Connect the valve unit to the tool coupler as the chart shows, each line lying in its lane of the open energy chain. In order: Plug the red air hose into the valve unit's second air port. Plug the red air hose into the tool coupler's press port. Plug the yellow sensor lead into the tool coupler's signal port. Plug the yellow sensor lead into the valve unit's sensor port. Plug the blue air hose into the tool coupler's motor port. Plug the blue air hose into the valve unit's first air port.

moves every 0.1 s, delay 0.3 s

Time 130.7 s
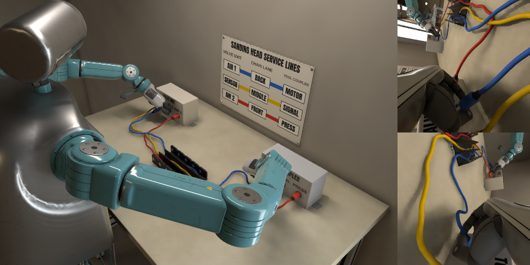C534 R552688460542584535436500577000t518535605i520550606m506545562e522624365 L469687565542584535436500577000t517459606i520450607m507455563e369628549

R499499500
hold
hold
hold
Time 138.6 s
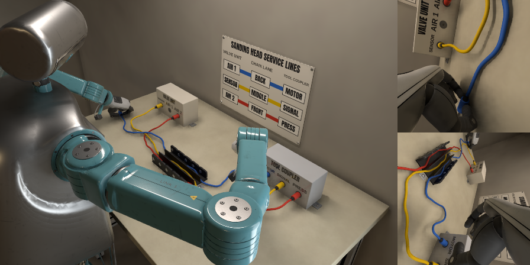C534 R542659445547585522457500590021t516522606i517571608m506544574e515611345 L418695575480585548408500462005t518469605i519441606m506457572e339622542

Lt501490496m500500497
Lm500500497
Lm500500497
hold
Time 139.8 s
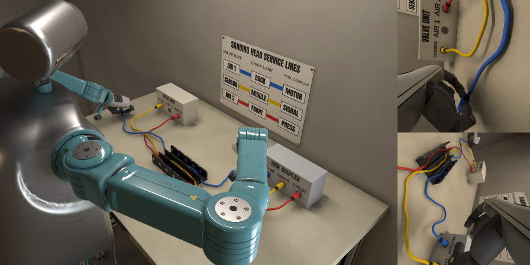C534 R542659445547585522457500590021t516522606i517571608m506544574e515611345 L420690574482580557405500470003t518467606i520441608m506456563e339622542

L514497493500517500500
L514497493499517500500
L514497494499516500500
L514497494499516500500
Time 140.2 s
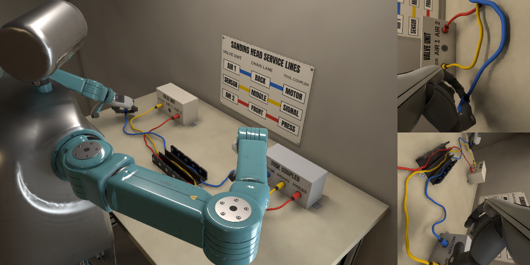C534 R542659445547585522457500590021t516522606i517571608m506544574e515611345 L426689571495580560400499492003t518467606i520441608m506456563e338621542

L514498493499517500500
L514497493499517500500
L514497494499516499500
L515496493500516499500e507495504
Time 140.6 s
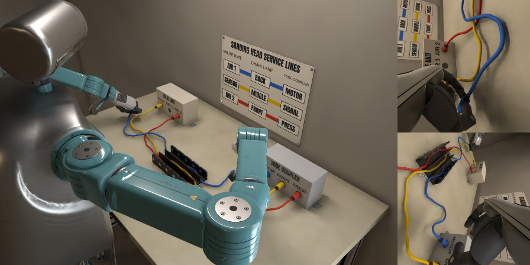C534 R542659445547585522457500590021t516522606i517571608m506544574e515611345 L433688568509581558401499516003t518467606i520441608m506456563e338620542

L515496492501516499500
L517495493502516498500
L518495491503516498500
L520493491504516497500
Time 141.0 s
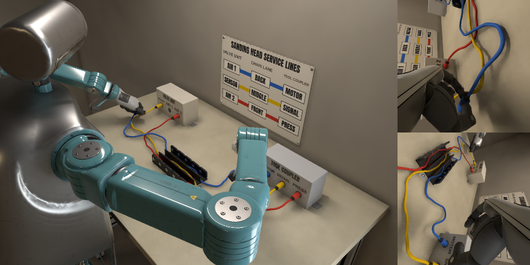C534 R542659445547585522457500590021t516522606i517571608m506544574e515611345 L440686565523581554408500539003t518467606i520441608m506456563e341619544

L520493490505515496500
L520493490506515496500
L520493489506515496500
L520493490505514496500
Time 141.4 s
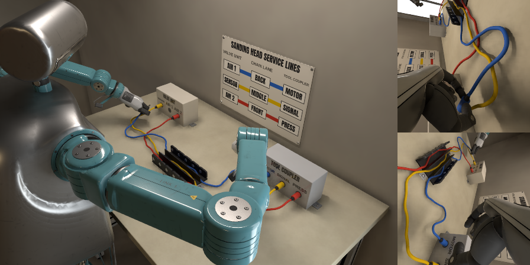C534 R542659445547585522457500590021t516522606i517571608m506544574e515611345 L448683562539576552419501559003t518467606i520441608m506456563e346618546

L517494492504512496500t502492495m500499499
L514495493504510497500
L508497496502506498500
hold
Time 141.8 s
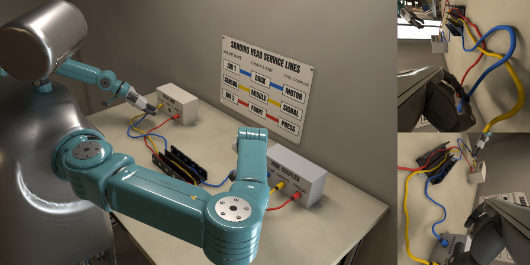C534 R542659445547585522457500590021t516522606i517571608m506544574e515611345 L457680557553570548432501574003t518467606i520441608m506456563e351618548

hold
hold
L501503501499500502500t501489494i501513491
L502505502497500505500i501514491
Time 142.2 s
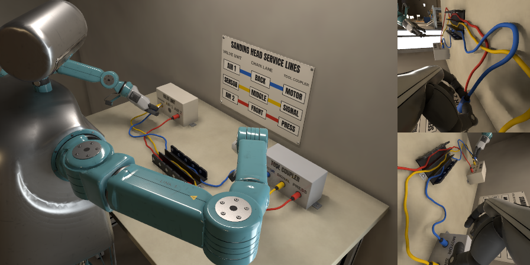C534 R542659445547585522457500590021t516522606i517571608m506544574e515611345 L459680556556568546436500577004t519467606i520442608m506455562e352619548

L503508503494500507500t501487494i501516491
L505509504493499509500
L505510504493499510500
L505510503493500509500
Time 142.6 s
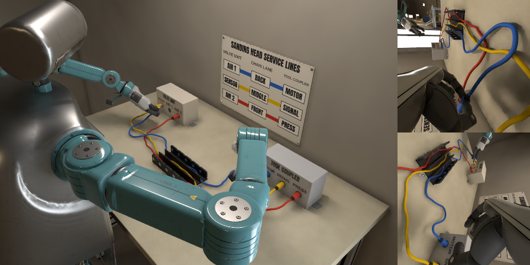C534 R542659445547585522457500590021t516522606i517571608m506544574e515611345 L460682557552573543436500577004t519467606i520442608m506455562e355619549

L506510505494500507500
L507509506496500504500
L505505504e511499502
L502502501500500501500e505497501
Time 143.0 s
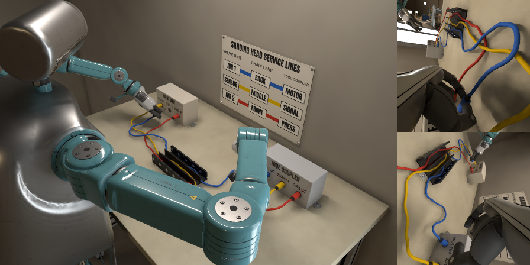C534 R542659445547585522457500590021t516522606i517571608m506544574e515611345 L461686558542583536436500577004t519467607i520442609m506455562e362621550

hold
hold
hold
L500501501
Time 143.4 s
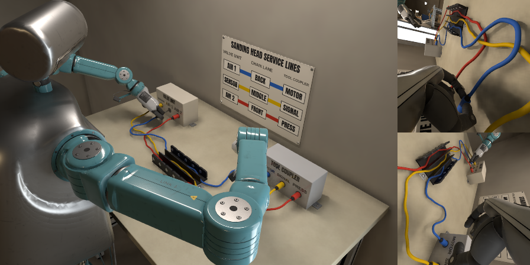C534 R542659445547585522457500590021t516522606i517571608m506544574e515611345 L463688559541585534436499577004t519467607i520442609m506455562e365621550

L501501502
L503501502
L504500503
L504499503
L504497503
